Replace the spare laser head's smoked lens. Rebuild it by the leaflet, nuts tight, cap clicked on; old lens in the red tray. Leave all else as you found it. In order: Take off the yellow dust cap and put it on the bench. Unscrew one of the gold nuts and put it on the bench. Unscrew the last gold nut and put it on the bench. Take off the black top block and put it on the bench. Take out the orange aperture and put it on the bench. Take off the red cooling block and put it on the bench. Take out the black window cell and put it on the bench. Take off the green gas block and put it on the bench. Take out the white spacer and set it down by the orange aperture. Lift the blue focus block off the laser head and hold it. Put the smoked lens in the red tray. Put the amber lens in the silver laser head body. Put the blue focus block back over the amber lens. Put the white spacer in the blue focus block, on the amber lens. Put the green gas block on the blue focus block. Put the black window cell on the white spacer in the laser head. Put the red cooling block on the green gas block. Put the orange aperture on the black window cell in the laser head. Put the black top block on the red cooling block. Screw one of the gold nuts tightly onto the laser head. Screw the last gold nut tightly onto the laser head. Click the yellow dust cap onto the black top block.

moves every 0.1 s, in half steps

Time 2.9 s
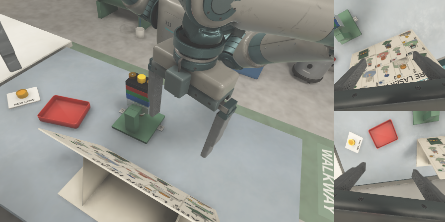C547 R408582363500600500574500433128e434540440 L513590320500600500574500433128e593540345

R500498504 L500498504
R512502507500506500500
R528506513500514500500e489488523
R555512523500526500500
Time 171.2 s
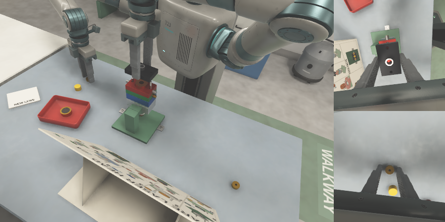C547 R424662442500600500573500432040e381579513 L488607389500600500543500590056e563534349

hold
hold
L503508501
L503520501500502500500
L503530501
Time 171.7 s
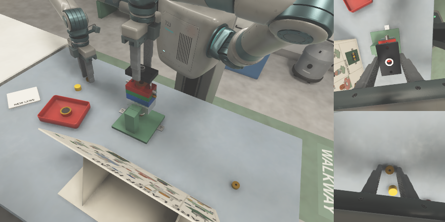C547 R424662442500600500573500432040e381579513 L488609389500600500543500590056e563534348

L503530501
L501522502
hold
hold
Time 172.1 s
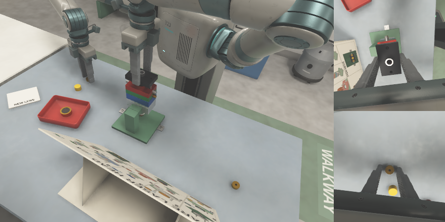C547 R424662442500600500573500432040e381579513 L488612389500600500544500590056e561536347

L503498501
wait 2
L503506501
L503516501
L503526501
L503526501
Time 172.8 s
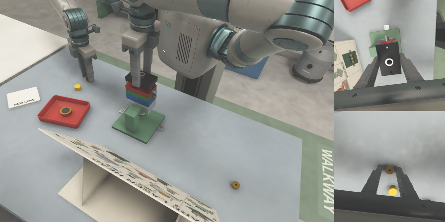C547 R424662442500600500573500432040e381579513 L488615389500600500544500590056e561537346

L503518501
hold
hold
hold
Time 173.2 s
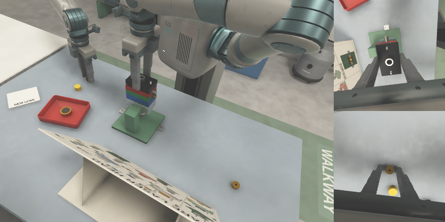C547 R424662442500600500573500432040e381579513 L488617389500600500544500590056e560538346

R503498501500500500460
hold
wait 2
L503500501
L503504501
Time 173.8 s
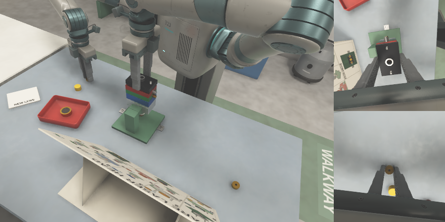C547 R425662442500600500573500432024e381579513 L488617389500600500544500590056e560538346

R501494502 L502508499e497500499
R501478502
R502454499 L503504501500500500516
R508420494498496501500e512456503
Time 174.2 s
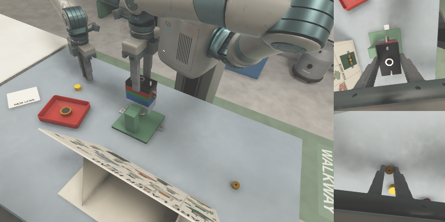C547 R424659442500600500573500432024e381578513 L488619389500600500544500590070e560538346

R519394484500492500500e517438490 L503496501
R540386468500480500500e521428461 L503480501
R560392449500468500500e525430431 L503458501
R577404437500458500500e529432407 L503424501
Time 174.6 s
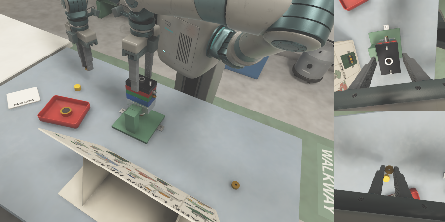C547 R429642438500600500579500439024e384567509 L488616389500600500543500590072e561537346

R584410429500454500500e534438398 L504396498500498500468
R588412428500452500500e539440395 L505380497500490500500
R588416428500452500500e544446395 L513386494500480500500
R588416428500452500500e549448397 L535436477500472500500
